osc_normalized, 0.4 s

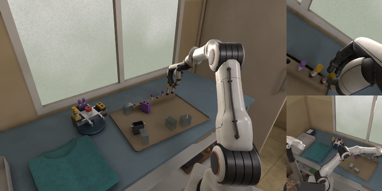R 500 -627 110, 5 -3 -100, 87 -49 6, 12, tips 21 47 177, 34 82 178, 9 80 178, -14 57 94, -30 55 84. Base. Camera 121 467 709, 42 -74 -52, -87 -50 1

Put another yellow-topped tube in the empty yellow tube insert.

[0.000, 0.000, 0.000, 0.000, 0.000, 0.000, 1.00, 0.005, 0.073, -0.018, -0.004, -0.049, -0.003, 0.004, -0.002, -0.012, 0.000, -0.001, -0.026, 0.004, 0.007, -0.026, 0.000, 0.000, 0.000]
